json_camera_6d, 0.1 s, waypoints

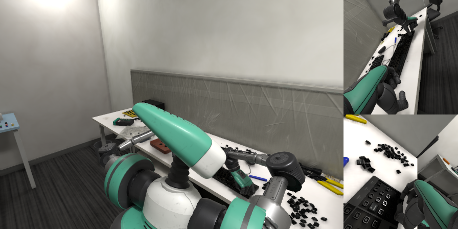R 371 407 916, 5 94 34, 63 24 -74, 4, tips 18 33 107, 19 59 108, 6 45 64, -10 42 58, -22 41 52. L 53 275 1110, 2 95 32, -99 -2 11, 10, tips 18 -29 106, 18 -65 108, 6 -43 74, -10 -40 66, -22 -39 60. Base. Camera 702, -1 -94 -33
{"right": {"position": [0.371, 0.407, 0.916], "rotation": [0.776, -0.247, 0.581, 0.630, 0.236, -0.740], "gripper": 0.004, "thumb": [0.018, 0.033, 0.107], "index": [0.019, 0.059, 0.108], "middle": [0.006, 0.045, 0.064], "ring": [-0.010, 0.042, 0.058], "little": [-0.022, 0.041, 0.052]}, "left": {"position": [0.053, 0.275, 1.110], "rotation": [-0.107, 0.322, -0.941, -0.994, -0.016, 0.107], "gripper": 0.010, "thumb": [0.018, -0.029, 0.106], "index": [0.018, -0.065, 0.108], "middle": [0.006, -0.043, 0.074], "ring": [-0.010, -0.040, 0.066], "little": [-0.022, -0.039, 0.060]}, "base": [0.000, 0.000, 0.000]}

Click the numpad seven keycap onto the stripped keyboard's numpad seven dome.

{"right": {"position": [0.370, 0.404, 0.916], "rotation": [0.776, -0.246, 0.581, 0.630, 0.245, -0.737], "gripper": 0.000, "thumb": [0.018, 0.036, 0.105], "index": [0.019, 0.055, 0.106], "middle": [0.006, 0.045, 0.065], "ring": [-0.010, 0.042, 0.058], "little": [-0.021, 0.041, 0.053]}, "left": {"position": [0.053, 0.275, 1.110], "rotation": [-0.110, 0.320, -0.941, -0.994, -0.012, 0.112], "gripper": 0.010, "thumb": [0.018, -0.029, 0.107], "index": [0.018, -0.065, 0.108], "middle": [0.006, -0.044, 0.073], "ring": [-0.010, -0.040, 0.065], "little": [-0.021, -0.039, 0.059]}, "base": [0.000, 0.000, -0.001]}
